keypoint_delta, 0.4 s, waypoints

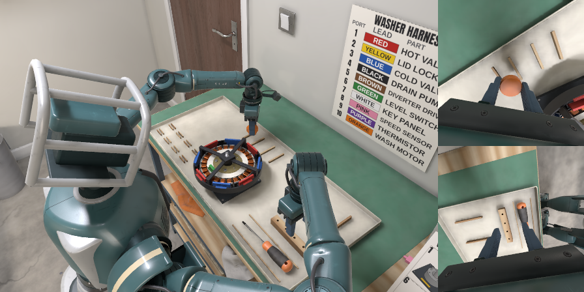R 146 721 487, -1 100 1, -83 0 -56, 46. L 68 808 982, 0 100 0, -18 0 -98, 42. Base. Camera 878, -5 67 74, 100 7 0

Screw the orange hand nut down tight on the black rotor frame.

R500500500 L484410469521499510478500490 B500500500
